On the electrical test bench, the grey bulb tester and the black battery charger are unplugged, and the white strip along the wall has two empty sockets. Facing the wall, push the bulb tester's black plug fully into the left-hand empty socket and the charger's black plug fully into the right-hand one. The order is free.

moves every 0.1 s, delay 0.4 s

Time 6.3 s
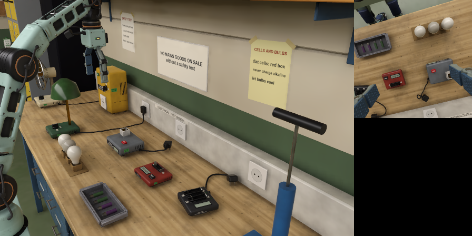C522 R427574534500600500444500583138e388547468

hold
R504505503500505501500
R510512506501512502500
R517520510502519503500
R522525512502524504500
R523527514502526504500
R524527515503527504500
R523526514503527504500
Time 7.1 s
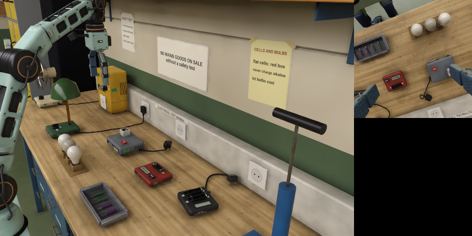C522 R431579537497600502460497591138e390548470

R524527514503527504497
R524528515502527504500
R524528514502527503493
R524527515503526503500
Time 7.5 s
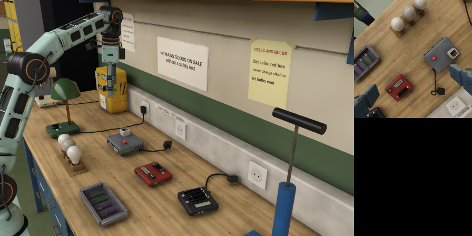C522 R441591543492599507500493600138e395552473

R525528515503527503492
R526530516503527504500
R525529516503526504487
R526529515503526503500
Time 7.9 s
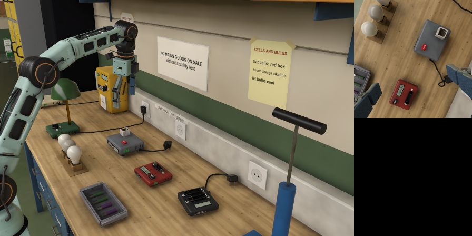C522 R452604549490599514541491591130e401556477

R527530516503527503480
R527531516503527503500
R528532517503527504474
R528532517503526504500
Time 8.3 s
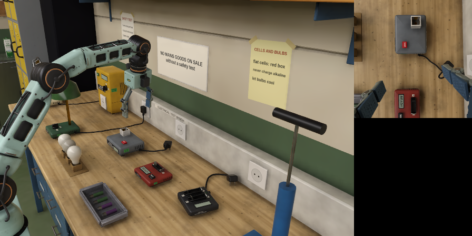C522 R463617556491597521575492566112e406561481

R529533518502527503473
R529532518502527503500
R528532517503526503482
R527530515503524503500
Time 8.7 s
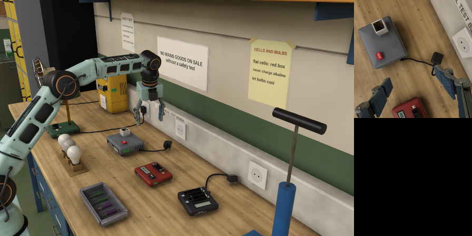C522 R476631563495596527595496530081e413569487

R521524513502519502500
R512514508502512501500
R505505503
hold
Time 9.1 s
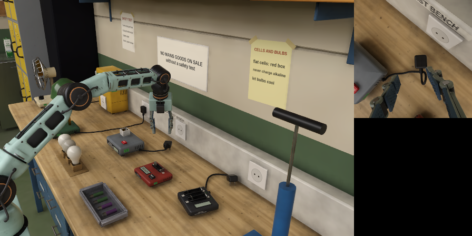C522 R488645570501595531600502491055e420582493

hold
R500501501
R500509503499500502500
R500519506499501504500
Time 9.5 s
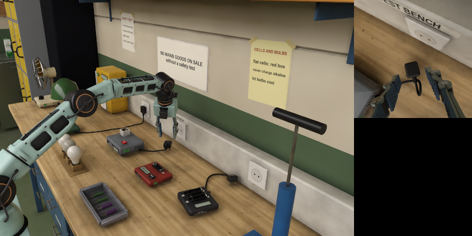C522 R492649572503595532598503480055e422585494

R501524507499501503500
R500522506500501502500
R500518506
R500516505
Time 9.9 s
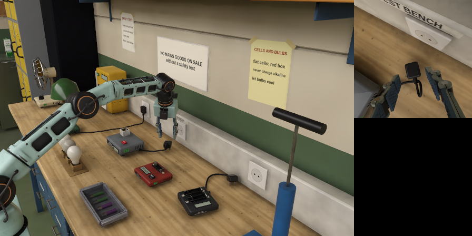C522 R492653574501595531598506479055e424590495

R500510504
hold
hold
R500500499500500500460
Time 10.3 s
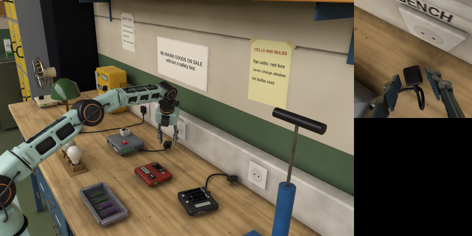C522 R492662576499595531597508478055e426596497

R500500500500500500460
R500500500500500500460
R500500500500500500460
R500500500500500500490
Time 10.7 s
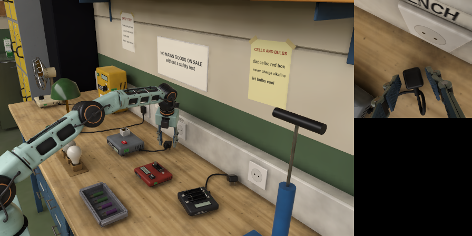C522 R492662577499595531597508479052e426596497

R500500500500500500490
R500500500500500500490
hold
hold
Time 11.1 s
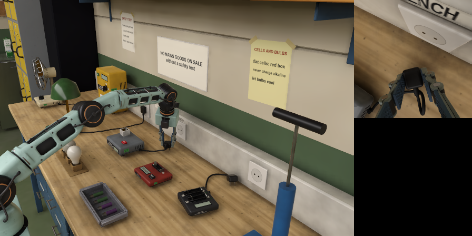C522 R492662577499595531597508479036e426596497

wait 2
R497491498502502498500
R495483497505505496500
R494481497509508493500
R496488499511511490500
R496491499512514488500
R496491499513515488500
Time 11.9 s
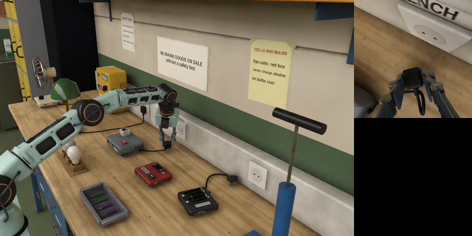C522 R491660576502594534597507477036e421587496

R497491499514515487500
R498492499514515487500
R497493499515515487500
R498495499515514487500
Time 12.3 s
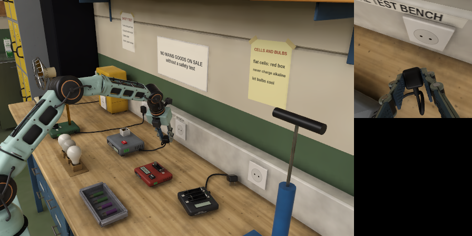C522 R489655576524585547591497460035e406567489

R500498498515513487500
R500498499515511487500
R499498501516509486500
R499500503517508485500e517517511
